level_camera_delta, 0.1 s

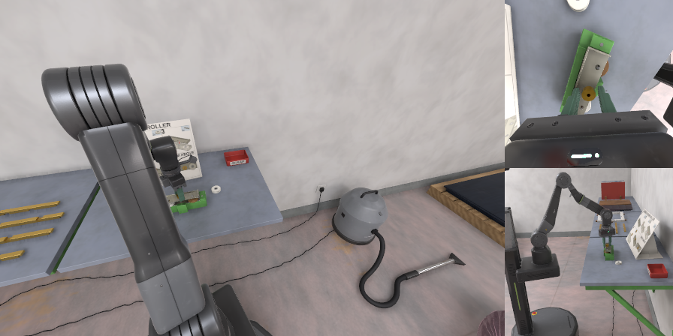R -300 561 555, 0 100 0, 65 0 -76, 34. Base. Camera 1503, 0 60 80, 100 0 0

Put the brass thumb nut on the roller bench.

R500500500500550500500 B500500500
